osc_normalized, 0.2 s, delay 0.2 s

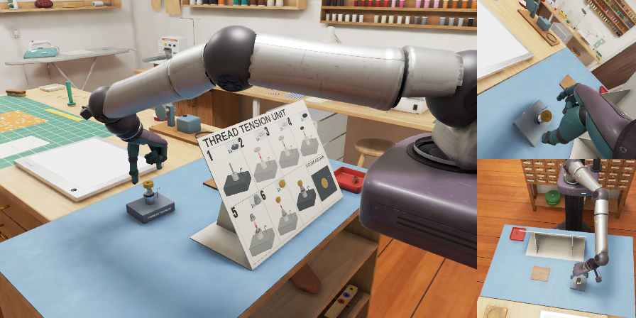R 721 118 123, 0 0 -100, 21 -98 0, 52, tips 15 2 125, 15 94 126, 6 44 73, -10 40 65, -22 39 57. Base. Camera -51 661 546, 60 -70 -39, -76 -65 -1

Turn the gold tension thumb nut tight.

[-0.159, -0.026, 0.116, 0.000, 0.000, 0.000, -0.49, 0.000, 0.000, 0.000, 0.000, 0.000, 0.000, 0.000, 0.000, 0.000, 0.000, 0.000, 0.000, 0.000, 0.000, 0.000, 0.000, 0.000, 0.000]
